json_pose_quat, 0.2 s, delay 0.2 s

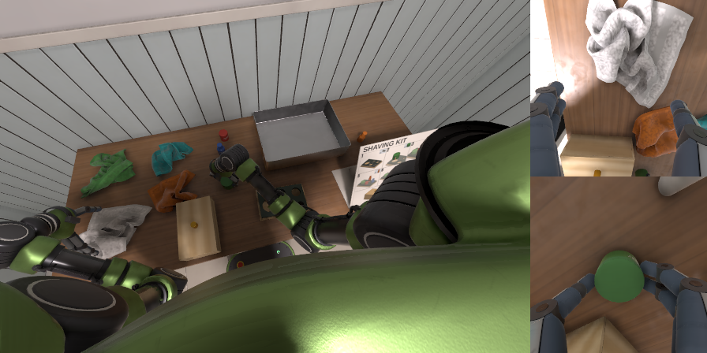R 474 38 37, 1 0 -100, -50 -86 0, 53, tips 0 -36 146, 12 34 147, -12 35 147. L 369 489 164, 0 0 -100, 100 -8 0, 126, tips 0 75 145, 12 -74 147, -12 -74 147. Base. Camera 91 -17 810, 41 -13 -90, -31 -95 0
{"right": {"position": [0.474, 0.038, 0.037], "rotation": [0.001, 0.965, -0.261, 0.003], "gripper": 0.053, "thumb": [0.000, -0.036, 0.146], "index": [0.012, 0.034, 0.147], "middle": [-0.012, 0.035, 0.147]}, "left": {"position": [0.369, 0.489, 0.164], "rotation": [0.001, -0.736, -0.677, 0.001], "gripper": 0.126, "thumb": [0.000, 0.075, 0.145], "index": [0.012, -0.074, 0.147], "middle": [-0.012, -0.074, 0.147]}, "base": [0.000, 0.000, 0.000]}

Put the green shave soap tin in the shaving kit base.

{"right": {"position": [0.473, 0.037, 0.043], "gripper": 0.036, "thumb": [0.000, -0.020, 0.142], "index": [0.012, 0.023, 0.144], "middle": [-0.012, 0.022, 0.145]}}
